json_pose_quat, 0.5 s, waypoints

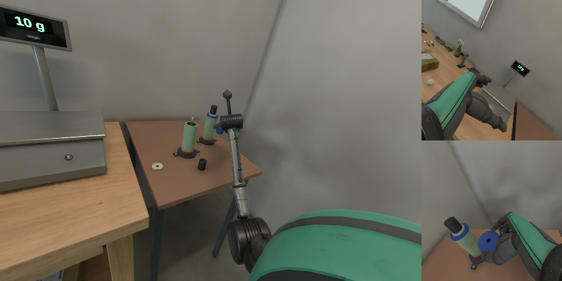R 566 -639 140, 78 -25 -57, -30 -95 1, 35, tips 15 11 124, 14 77 125, 6 44 64, -10 41 57, -22 41 52. L 486 89 373, 53 -77 -36, -83 -55 -5, 96, tips 15 12 123, 21 -106 124, 4 -106 125, -13 -107 122, -28 -104 102. Head -48 17. Camera 187 -70 400, 54 -71 -45, -72 -67 20
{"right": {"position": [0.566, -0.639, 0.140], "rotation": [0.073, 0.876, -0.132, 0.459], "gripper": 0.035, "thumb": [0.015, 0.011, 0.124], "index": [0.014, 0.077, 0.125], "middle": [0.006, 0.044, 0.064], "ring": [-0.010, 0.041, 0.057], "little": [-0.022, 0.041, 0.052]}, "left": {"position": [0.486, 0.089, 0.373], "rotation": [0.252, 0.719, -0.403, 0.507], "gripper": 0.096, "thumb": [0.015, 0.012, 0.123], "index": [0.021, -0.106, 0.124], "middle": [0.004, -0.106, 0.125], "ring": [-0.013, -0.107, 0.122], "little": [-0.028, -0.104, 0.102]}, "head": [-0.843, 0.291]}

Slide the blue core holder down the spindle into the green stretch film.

{"right": {"position": [0.598, -0.561, 0.217], "rotation": [0.009, 0.886, -0.008, 0.464], "gripper": 0.020, "thumb": [0.017, 0.041, 0.119], "index": [0.018, 0.047, 0.117], "middle": [0.007, 0.045, 0.063], "ring": [-0.011, 0.044, 0.056], "little": [-0.022, 0.042, 0.051]}, "left": {"position": [0.486, 0.089, 0.374]}}
